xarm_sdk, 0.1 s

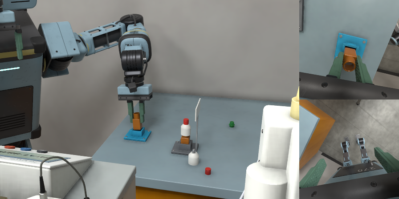R 299 0 336, 0 0 -100, 0 -100 0, 110. L 322 424 64, 12 -1 -99, -73 -67 -8, 26. Base. Camera 1337 -179 561, -79 51 -34, 54 84 -1
right.set_servo_cartesian([298.8, -0.1, 336.2, -180.0, 0.0, 0.0])
right.set_gripper_position(850)
left.set_servo_cartesian([321.7, 424.2, 64.2, -175.3, -4.7, -47.9])
left.set_gripper_position(200)
base.move(0.0, 0.0, 0.0)

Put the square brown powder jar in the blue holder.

left.set_servo_cartesian([321.3, 424.1, 61.9, -177.2, -2.9, -47.7])
left.set_gripper_position(140)
